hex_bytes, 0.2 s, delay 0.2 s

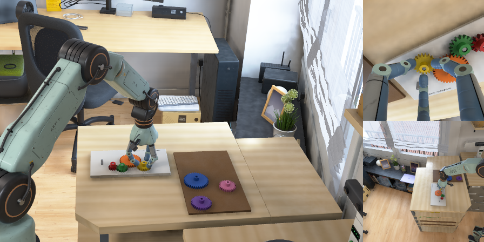R -67 1000 1454, 3 100 3, -67 -1 74, 30, tips 0 -24 146, 21 12 146, -18 11 146. Base. Camera 1042, 3 50 87, 100 -6 0

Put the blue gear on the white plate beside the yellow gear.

75F6FB71A8068087C1CE5800800800800800800800800800800800800
